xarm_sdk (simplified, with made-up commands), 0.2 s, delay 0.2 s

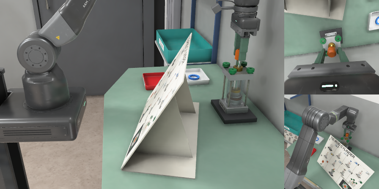R 699 -25 215, 0 0 -100, 0 100 0, 42. Base. Camera 373 -956 531, 1 90 -44, 100 -2 -2
arm.set_servo_cartesian([699.2, -25.5, 214.6, -180.0, 0.1, 179.9])
arm.set_gripper_position(325)
base.move(0.0, 0.0, 0.0)

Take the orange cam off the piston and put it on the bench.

arm.set_servo_cartesian([698.4, -25.6, 215.0, -180.0, 0.1, 179.9])
arm.set_gripper_position(133)
base.move(0.1, 0.0, 0.0)
